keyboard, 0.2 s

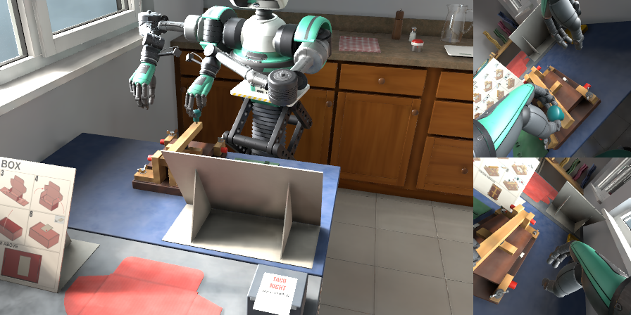R -316 575 1523, 0 100 0, -32 0 -95, 30, tips 15 24 125, 24 70 126, 6 69 125, -10 40 66, -21 39 60. L -147 620 1548, -1 100 2, 52 -1 86, 27, tips 15 -26 124, 24 -67 125, 6 -68 125, -10 -43 56, -22 -42 51. Base. Camera 1542, 0 46 89, 100 0 0

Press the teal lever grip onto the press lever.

L> f4 x15
